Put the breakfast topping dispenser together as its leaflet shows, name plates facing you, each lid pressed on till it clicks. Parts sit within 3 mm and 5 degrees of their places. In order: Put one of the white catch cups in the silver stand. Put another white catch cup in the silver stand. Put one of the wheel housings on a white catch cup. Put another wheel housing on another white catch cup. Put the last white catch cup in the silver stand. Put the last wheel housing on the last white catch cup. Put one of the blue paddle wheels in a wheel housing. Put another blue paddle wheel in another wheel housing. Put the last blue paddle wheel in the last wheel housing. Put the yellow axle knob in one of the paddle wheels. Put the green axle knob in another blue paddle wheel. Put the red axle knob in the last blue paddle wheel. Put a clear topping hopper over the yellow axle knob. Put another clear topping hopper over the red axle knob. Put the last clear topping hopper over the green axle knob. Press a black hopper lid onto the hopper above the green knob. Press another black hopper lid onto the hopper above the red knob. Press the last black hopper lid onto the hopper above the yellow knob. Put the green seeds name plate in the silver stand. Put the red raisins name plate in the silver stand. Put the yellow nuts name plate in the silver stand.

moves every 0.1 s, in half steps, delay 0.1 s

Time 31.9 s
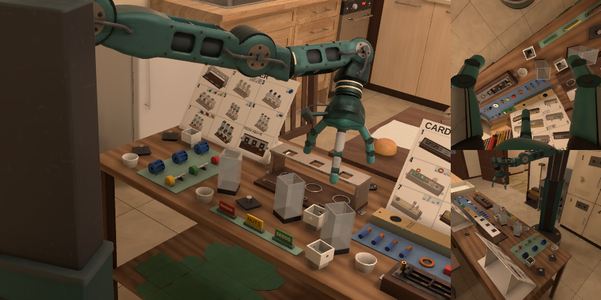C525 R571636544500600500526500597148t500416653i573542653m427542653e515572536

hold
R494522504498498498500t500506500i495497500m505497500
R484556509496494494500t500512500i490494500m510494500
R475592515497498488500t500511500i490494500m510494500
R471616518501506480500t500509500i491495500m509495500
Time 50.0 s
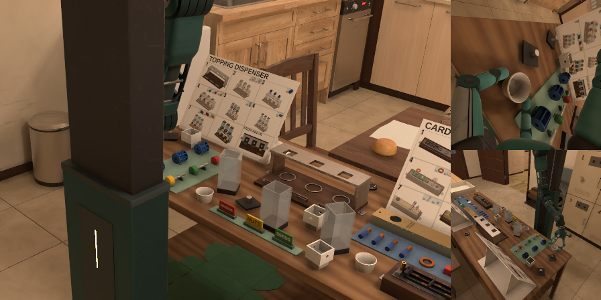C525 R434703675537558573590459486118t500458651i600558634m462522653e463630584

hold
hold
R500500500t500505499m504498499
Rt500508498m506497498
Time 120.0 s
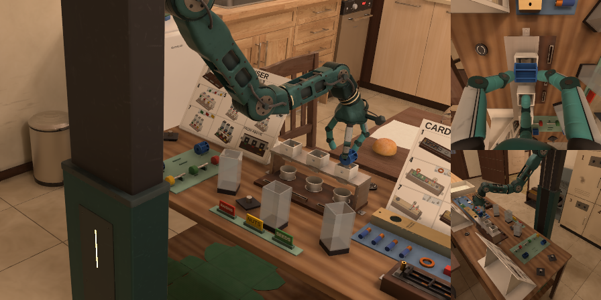C525 R596668628499600499405499468049t500470652i526515654m467519652e524617589

R498520500
R500522500
R500524500
R500522500
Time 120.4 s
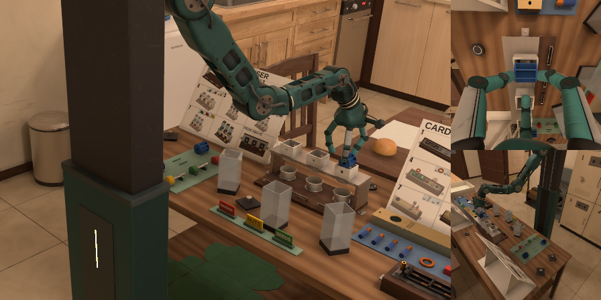C525 R596672628499600498406498467049t500470652i526515654m467519652e524617589

R500522500
R500514500
hold
Rt500501500i490494496
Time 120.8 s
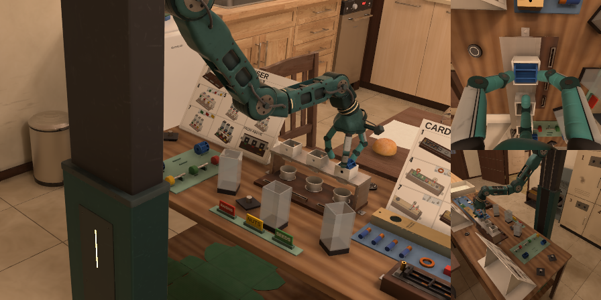C525 R596675628499600498406498467049t500470652i525515653m467519652e524618589

Rt500502501i492495497
Rt500495500i508505500
Rt500493499i509505501
Rt500493497i510506501
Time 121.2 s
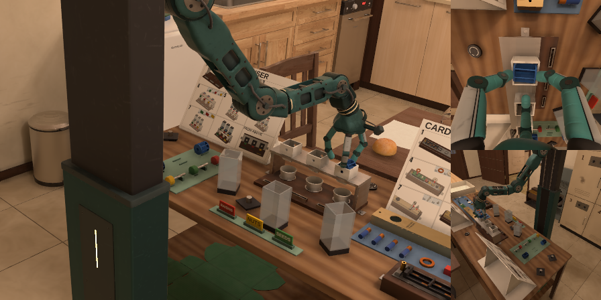C525 R596675628499600498406498467052t500466653i526515653m467519652e524618589

R500500500500500502500t500496499i511506502
Ri504502500
Rt500501501i500500499
hold
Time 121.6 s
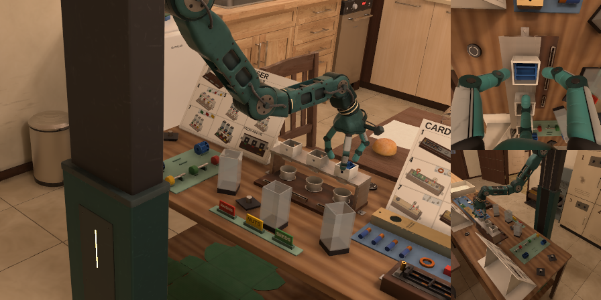C525 R596675628498600498406498467062t500461652i535520653m467519652e524617589

Ri498499499
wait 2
R496476500
R488452503
R460444510
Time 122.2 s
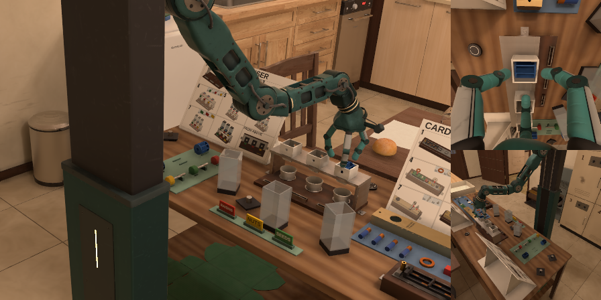C525 R595671629498600498406498467061t500462652i534520653m467519652e524618589

R429454518500502500500
R399470525
R383484528500500500500
R375494530
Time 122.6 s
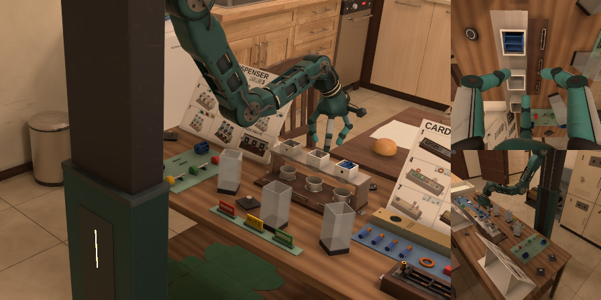C525 R577663633499600499405499468061t500462652i534520653m467519652e512624588

R375502530
R377506530500502502500
R377510528
R377512530
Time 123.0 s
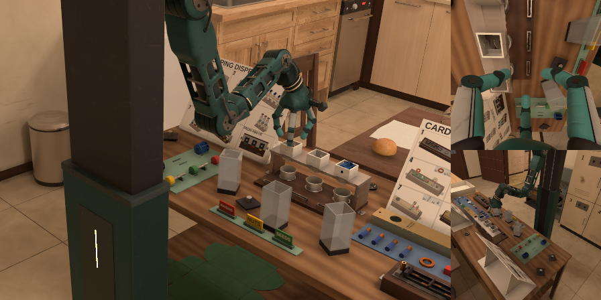C525 R551664640500600499405499469061t500462652i534520653m467519652e498630585

R375514530
R377514530
R379516530
R379518528500500500500
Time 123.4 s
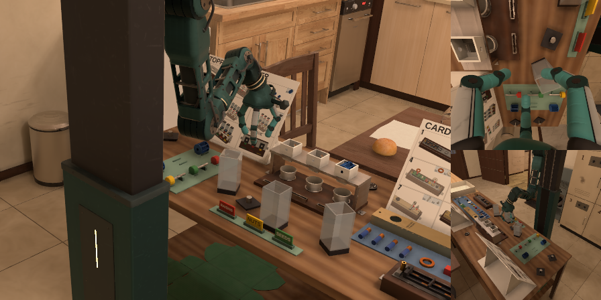C525 R526667646500600499405499469061t500462652i534520653m467519652e488632583

R379518530
R379520530
R379520530
R379524528
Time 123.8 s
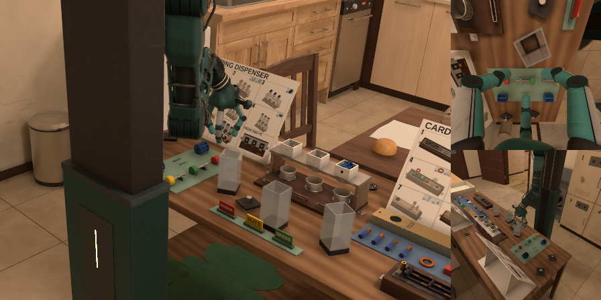C525 R500671653500600499405500469061t500462652i534520653m467519652e481632584

R381526530
R383528530502502502500
R381532530
R383538530
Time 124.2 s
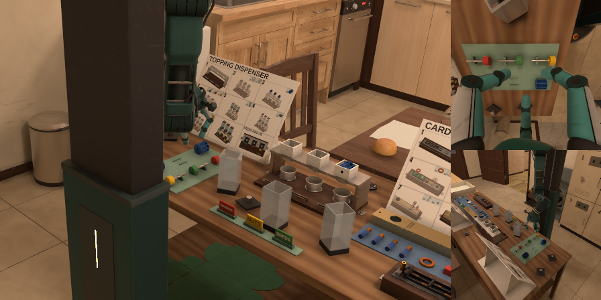C525 R476677659500600500405500469061t500462652i534520653m467519652e473630590

R389544528
R405554523
R425560518
R458558510
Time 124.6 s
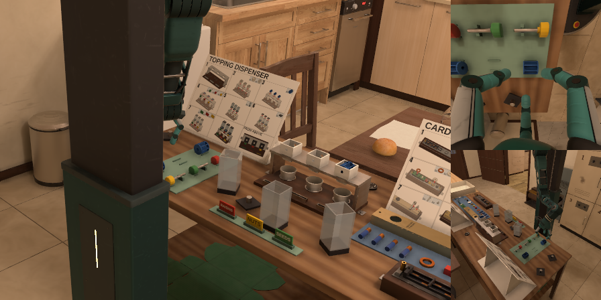C525 R455688664500600500405500469061t500462652i534520653m467519652e464625598

R484548505
R498526500
hold
R500500500
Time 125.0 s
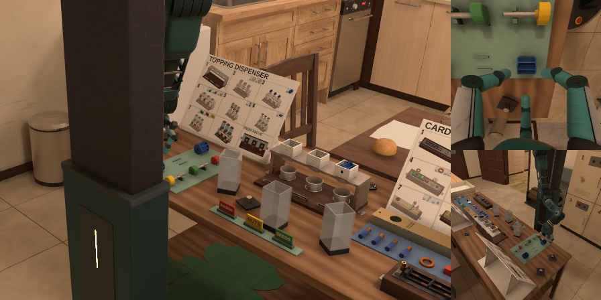C525 R453694665500600500405500469061t500462652i534520653m467519652e463624600

hold
R500500500
R502502498
R502516496500498498500
R502528496
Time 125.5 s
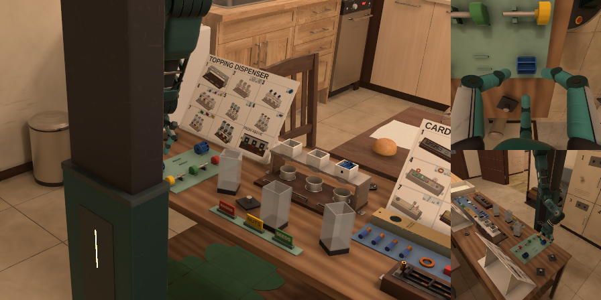C525 R453695665500600500405500469061t500462652i534520653m467519652e463624600

R500532498
R500528500
R500518500
hold
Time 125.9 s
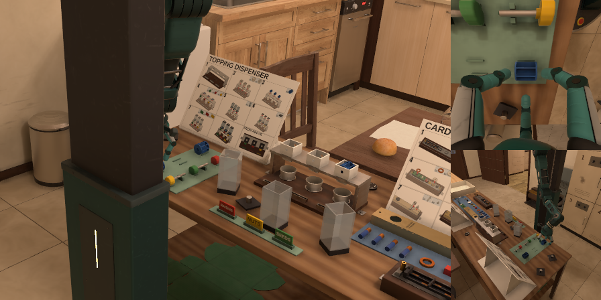C525 R453701664501600500405501469061t500462652i534520653m467519652e462623601

hold
hold
Rt500509500i492496500
hold
Ri492496500
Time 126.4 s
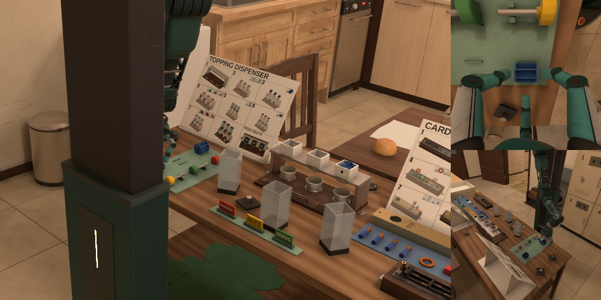C525 R453701664501600500405501469055t500466652i531518653m467519652e462623601

Ri495497500
Rt500503500i492496499
Rt500504500i491495498
Rt500506500i490494498
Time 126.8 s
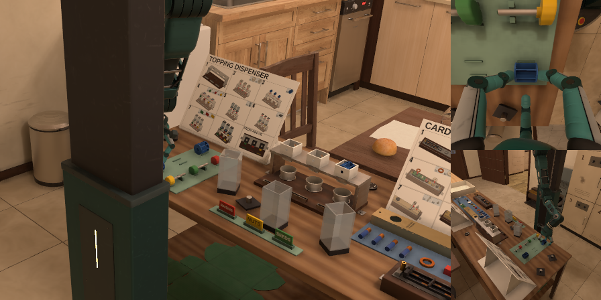C525 R453701664501600500405501469050t500469653i526515653m467519652e462623601

Rt500508499i489494496
Rt500509498i489494496
Rt500510496
hold
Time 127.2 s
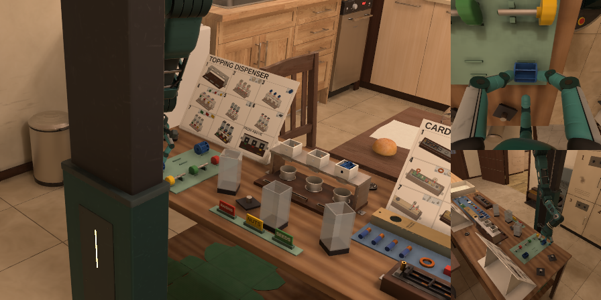C525 R453701664501600500405501469049t500470654i525515653m467519652e462623601

hold
R502474500
R510446499
R534426494
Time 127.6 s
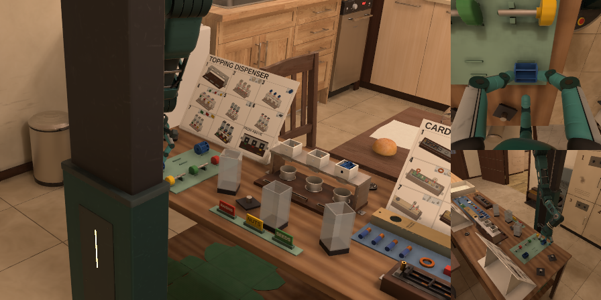C525 R454698664501600500405501469049t500470653i526515654m467519652e463624599

R564420489
R589424485
R605432485
R611442482
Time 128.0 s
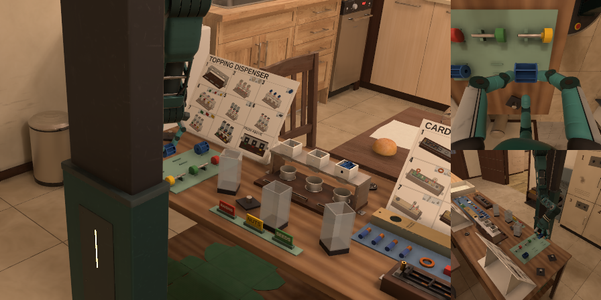C525 R468682662500600501405500469049t500470653i526515654m467519652e472629592

R613448482
R617454482
R617458482
R619462484
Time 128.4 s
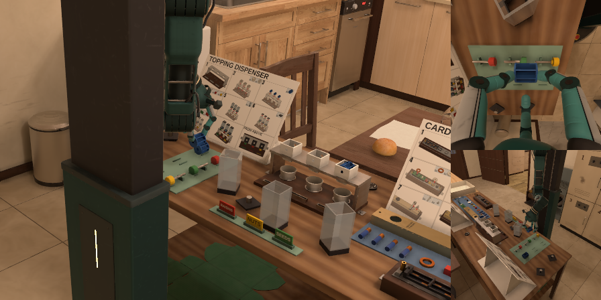C525 R492672658500600500405500469049t500470653i526515654m467519652e480631588

R619464484
R619464484
R619466484
R621470484
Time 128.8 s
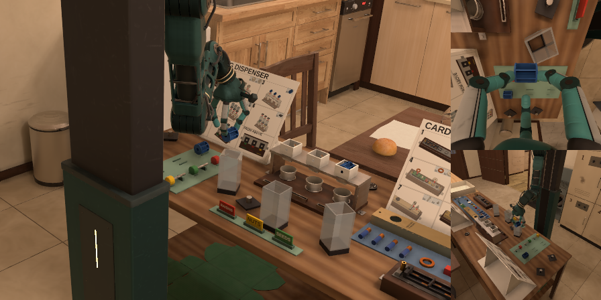C525 R517664654500600500405500468049t500470653i526515654m467519652e487630589

R621472484
R621474484
R623478484
R623484484
